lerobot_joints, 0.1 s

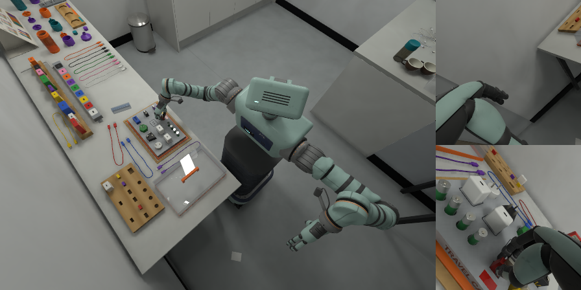R joints -3 35 48 130 97 -119 30, 340 -471 46, -1 -4 -100, 100 7 -1, 4, tips 12 30 104, 20 46 105, 5 45 105. L joints -13 93 72 128 139 -117 78, 351 372 306, 0 -1 -100, -100 0 0, 81, tips 13 10 103, 18 -89 104, 3 -90 105. Torso joints 166. Base. Camera 596 174 1019, -34 -28 -90, -72 69 6
{"right_j1.pos": -3.1, "right_j2.pos": 35.4, "right_j3.pos": 47.6, "right_j4.pos": 129.7, "right_j5.pos": 97.4, "right_j6.pos": -118.6, "right_j7.pos": 29.8, "right_grip.pos": 5, "right_thumb_x.pos": 12.3, "right_thumb_y.pos": 29.5, "right_thumb_z.pos": 103.7, "right_index_x.pos": 20.4, "right_index_y.pos": 46.4, "right_index_z.pos": 104.8, "right_middle_x.pos": 5.2, "right_middle_y.pos": 45.4, "right_middle_z.pos": 105.4, "left_j1.pos": -12.6, "left_j2.pos": 92.9, "left_j3.pos": 72.2, "left_j4.pos": 127.6, "left_j5.pos": 138.9, "left_j6.pos": -116.9, "left_j7.pos": 78.3, "left_grip.pos": 100, "left_thumb_x.pos": 12.7, "left_thumb_y.pos": 10.4, "left_thumb_z.pos": 103.3, "left_index_x.pos": 17.8, "left_index_y.pos": -89.1, "left_index_z.pos": 104.2, "left_middle_x.pos": 3.4, "left_middle_y.pos": -89.6, "left_middle_z.pos": 105.2, "t1.pos": 166.3, "forward.pos": 0.0, "left.pos": 0.0, "turn_left.pos": 0.0}

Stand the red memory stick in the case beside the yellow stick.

{"right_j1.pos": -2.7, "right_j2.pos": 33.3, "right_j3.pos": 47.1, "right_j4.pos": 128.6, "right_j5.pos": 95.2, "right_j6.pos": -117.9, "right_j7.pos": 27.0, "right_grip.pos": 0, "right_thumb_x.pos": 17.4, "right_thumb_y.pos": 66.3, "right_thumb_z.pos": 81.1, "right_index_x.pos": 15.4, "right_index_y.pos": 28.2, "right_index_z.pos": 94.9, "right_middle_x.pos": 3.2, "right_middle_y.pos": 25.5, "right_middle_z.pos": 92.5, "left_j1.pos": -12.6, "left_j2.pos": 93.2, "left_j3.pos": 72.1, "left_j4.pos": 127.5, "left_j5.pos": 138.9, "left_j6.pos": -116.7, "left_j7.pos": 78.3, "left_grip.pos": 100, "left_thumb_x.pos": 12.7, "left_thumb_y.pos": 10.4, "left_thumb_z.pos": 103.3, "left_index_x.pos": 17.8, "left_index_y.pos": -89.1, "left_index_z.pos": 104.3, "left_middle_x.pos": 3.4, "left_middle_y.pos": -89.6, "left_middle_z.pos": 105.2, "t1.pos": 165.9, "forward.pos": 0.0, "left.pos": 0.0, "turn_left.pos": 0.0}
